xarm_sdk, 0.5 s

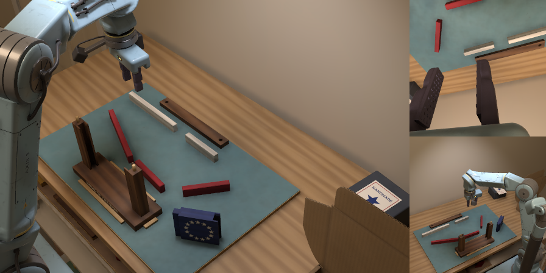R 474 168 311, 0 0 -100, 10 100 0, 40. Camera -36 -721 1026, 46 58 -67, 75 -66 -6
arm.set_servo_cartesian([473.8, 167.8, 310.7, 180.0, 0.1, 174.4])
arm.set_gripper_position(467)

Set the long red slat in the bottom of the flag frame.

arm.set_servo_cartesian([479.2, 185.5, 267.8, 180.0, 0.0, 154.0])
arm.set_gripper_position(350)
